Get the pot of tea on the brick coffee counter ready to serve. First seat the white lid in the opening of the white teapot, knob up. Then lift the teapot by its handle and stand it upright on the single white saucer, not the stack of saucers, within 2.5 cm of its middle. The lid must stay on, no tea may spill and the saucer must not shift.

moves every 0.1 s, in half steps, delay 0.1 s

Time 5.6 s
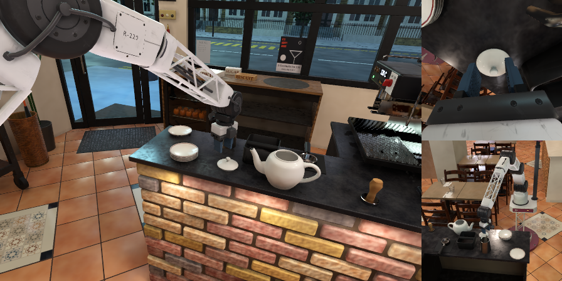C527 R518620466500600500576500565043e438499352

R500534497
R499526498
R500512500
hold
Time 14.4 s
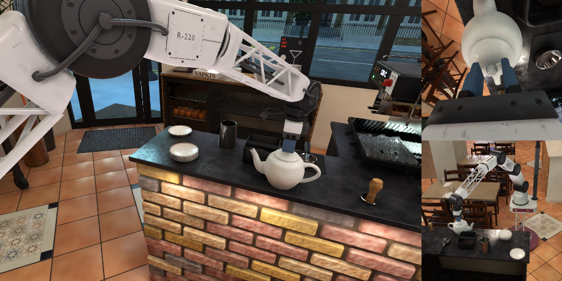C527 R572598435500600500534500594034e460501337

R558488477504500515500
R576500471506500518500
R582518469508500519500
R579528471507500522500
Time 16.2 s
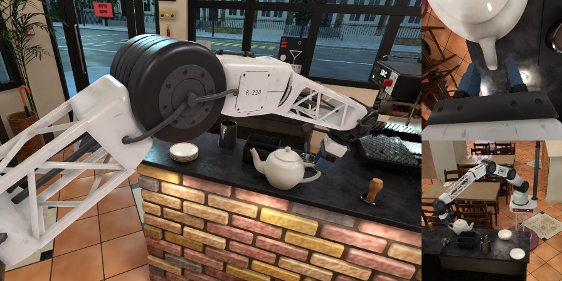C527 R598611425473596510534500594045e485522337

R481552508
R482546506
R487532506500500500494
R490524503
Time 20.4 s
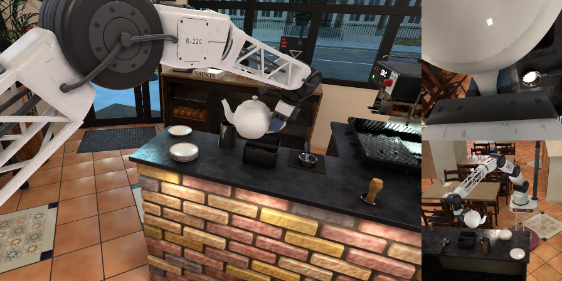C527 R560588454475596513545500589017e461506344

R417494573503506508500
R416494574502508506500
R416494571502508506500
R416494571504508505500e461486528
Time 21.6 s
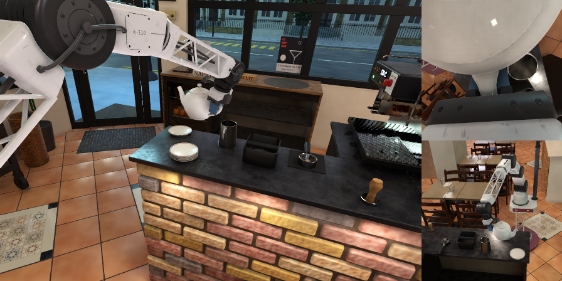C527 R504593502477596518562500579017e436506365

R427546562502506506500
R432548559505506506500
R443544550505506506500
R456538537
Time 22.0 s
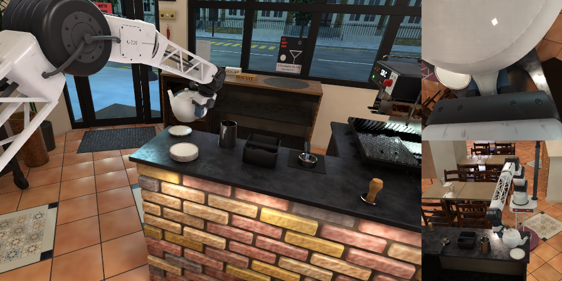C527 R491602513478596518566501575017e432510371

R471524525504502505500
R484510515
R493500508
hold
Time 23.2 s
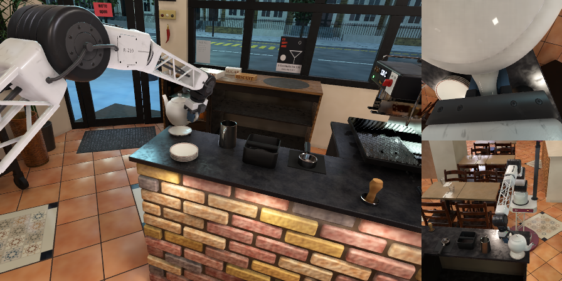C527 R483611520478596519568500574017e430514377

R500532500
R500534500
R500530500
R498520501
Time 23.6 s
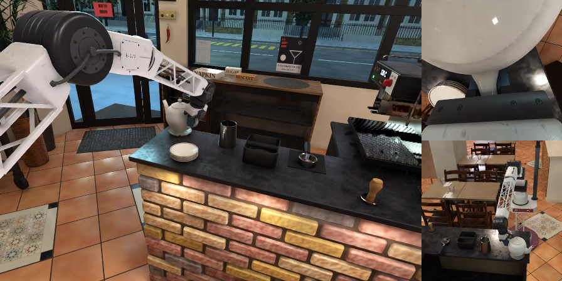C527 R483619520479596519568500574017e431517378

R498510501
R500504500
R500502500
R500502500
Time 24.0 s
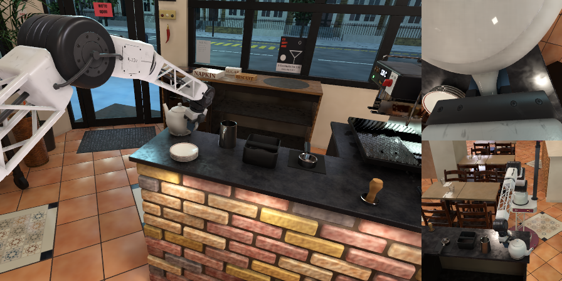C527 R483622520478596520567500574017e431517379

hold
hold
R500504500498500497522
hold
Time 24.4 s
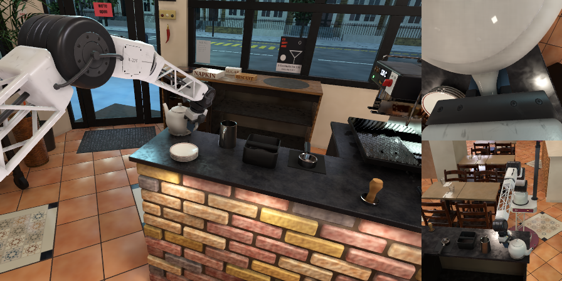C527 R483622520478595520567500574017e431518379

R499502498
hold
R502500499
R502496499501500502511
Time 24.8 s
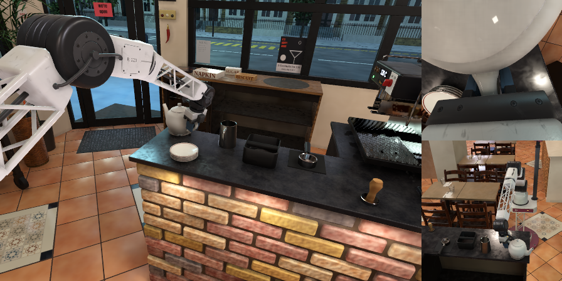C527 R483622520479596519567500574032e431517379

R505486496
R507472492500500500510
R514444486
R520420477500500500507
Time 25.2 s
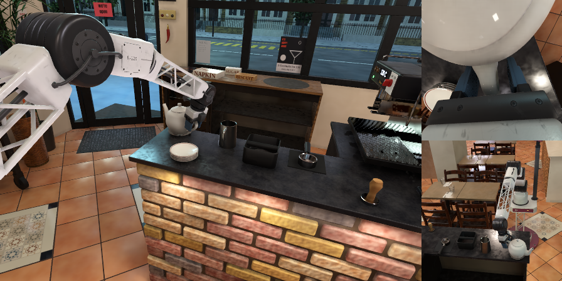C527 R484617519479596519567500574053e431515376

R521402468
R516398462500500500504
R512402460
R509412463
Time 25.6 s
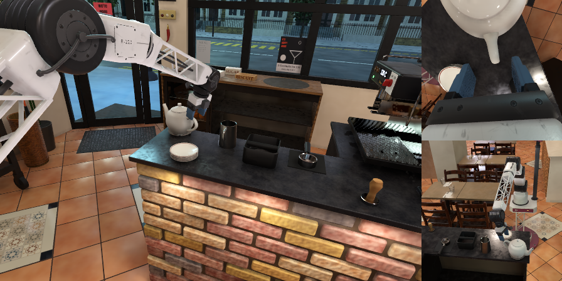C527 R488600513479596519567500574064e430508370

R505436471
R504458482
R503482490
hold
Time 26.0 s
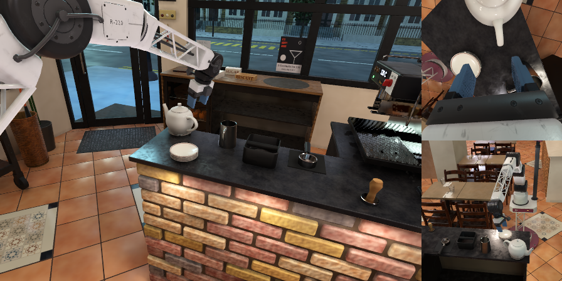C527 R489585507479596520567500574064e428501363

hold
hold
hold
hold
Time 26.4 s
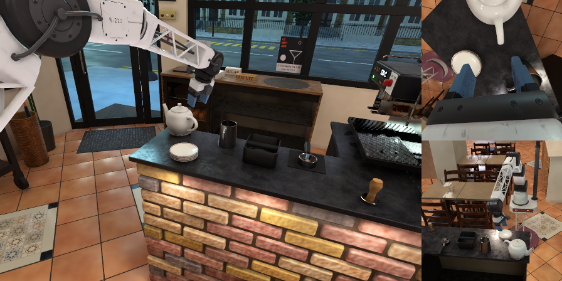C527 R490585506479596519567500574064e428500362

hold
hold
hold
hold
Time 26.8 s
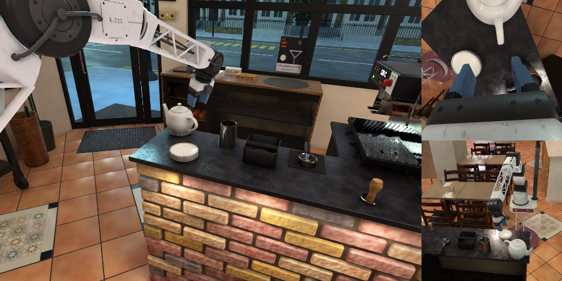C527 R490585506479596519567500574064e428500362

done
